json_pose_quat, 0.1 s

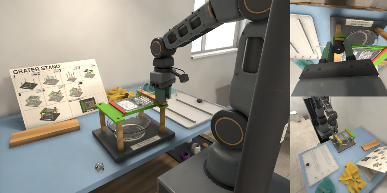R 355 18 1035, -1 0 -100, -24 97 0, 31. Base. Camera -163 477 1305, 76 -55 -36, -59 -81 -2
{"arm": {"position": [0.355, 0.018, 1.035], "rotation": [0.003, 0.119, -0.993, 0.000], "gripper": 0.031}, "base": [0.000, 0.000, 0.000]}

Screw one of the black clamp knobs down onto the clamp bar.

{"arm": {"position": [0.358, 0.018, 1.035], "rotation": [-0.002, -0.134, -0.991, 0.001], "gripper": 0.000}}
